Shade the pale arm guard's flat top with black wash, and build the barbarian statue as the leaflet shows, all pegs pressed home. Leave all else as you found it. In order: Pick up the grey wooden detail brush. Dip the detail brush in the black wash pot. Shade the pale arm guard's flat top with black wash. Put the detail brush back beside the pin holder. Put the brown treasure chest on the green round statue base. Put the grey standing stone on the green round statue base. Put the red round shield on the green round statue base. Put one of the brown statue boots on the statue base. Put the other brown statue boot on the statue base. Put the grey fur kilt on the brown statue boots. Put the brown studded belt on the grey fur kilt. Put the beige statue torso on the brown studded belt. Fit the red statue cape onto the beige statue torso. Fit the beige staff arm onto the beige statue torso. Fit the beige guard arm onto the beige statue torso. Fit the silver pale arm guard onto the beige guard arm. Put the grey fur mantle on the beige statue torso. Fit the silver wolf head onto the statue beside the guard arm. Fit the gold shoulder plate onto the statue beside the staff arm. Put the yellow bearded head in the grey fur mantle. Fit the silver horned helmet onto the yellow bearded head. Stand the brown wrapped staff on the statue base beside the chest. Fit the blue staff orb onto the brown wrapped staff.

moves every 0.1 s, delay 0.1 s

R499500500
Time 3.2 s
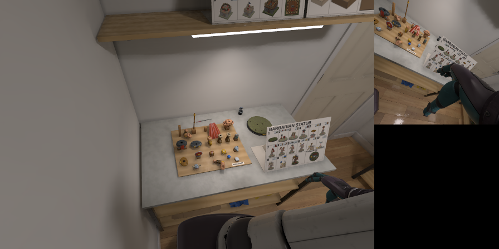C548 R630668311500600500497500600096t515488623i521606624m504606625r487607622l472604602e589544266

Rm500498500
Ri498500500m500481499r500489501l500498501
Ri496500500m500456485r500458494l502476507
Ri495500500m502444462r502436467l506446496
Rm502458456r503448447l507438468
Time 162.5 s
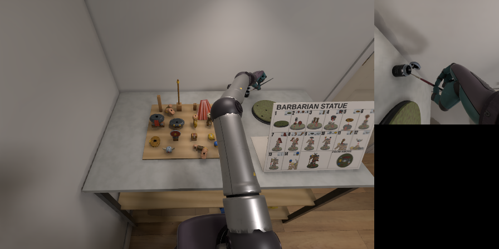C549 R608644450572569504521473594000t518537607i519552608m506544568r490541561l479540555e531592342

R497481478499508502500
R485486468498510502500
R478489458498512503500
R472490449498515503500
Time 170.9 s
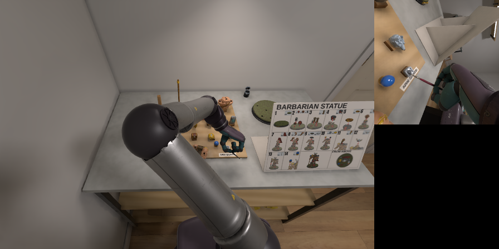C549 R547651341501585448600501504000t518537606i520553608m506544568r490541561l479540555e484560296

R501498502
R501496499
R501494499
R499494496
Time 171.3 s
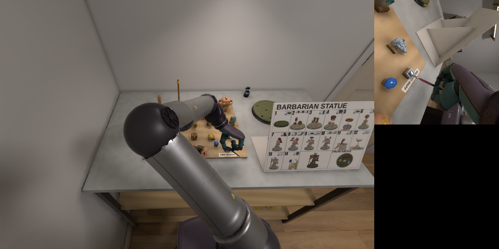C549 R547650342501585448600501504000t518537606i520553608m506544568r490541561l479540555e484560296

R496495494
R494496492
R494496491
R496496492
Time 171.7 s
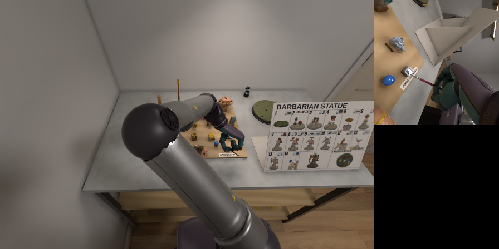C549 R545649340501585448600501504000t518537606i520553608m506544568r490541561l479540555e484558294

R497497494
hold
hold
hold
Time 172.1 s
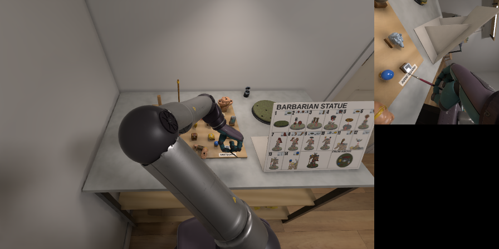C549 R544648339501585448600501504000t518537606i520553608m506544568r490541561l479540555e484558292

R501496499
R501491499
R501484499
R501480499
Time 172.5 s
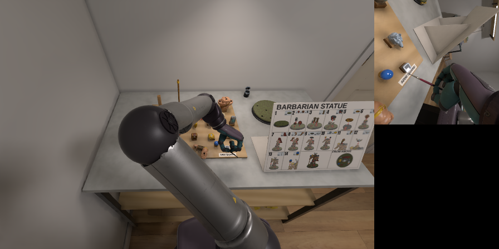C549 R544646339501585448600501504000t518537606i520553608m506544568r490541561l479540555e485556291

R501481499
R501484499
R501489499
R501493499
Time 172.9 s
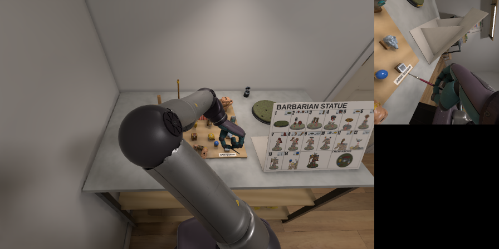C549 R544640339501586448600501504000t518537606i520553608m506544568r490541561l479540555e486554289

hold
R501498499
hold
hold
